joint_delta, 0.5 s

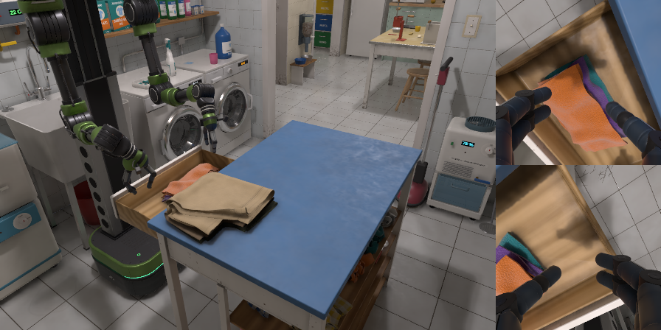R joints 15 2 104 39 -94 110, 493 -263 893, 0 0 -100, -47 -88 0, 39, tips 0 -29 145, 12 28 147, -12 28 147. L joints -10 5 105 17 -73 155, 537 104 917, 0 -1 -100, 81 -59 0, 63, tips 0 41 146, 12 -39 147, -12 -39 147. Torso joints 690. Base. Camera 1483 -950 1638, -50 70 -51, 82 57 -3

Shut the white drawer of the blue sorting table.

R510444579529401367492t500503500i500496500m500496500 L500500500500500500501t500500500m500500500 B500500500
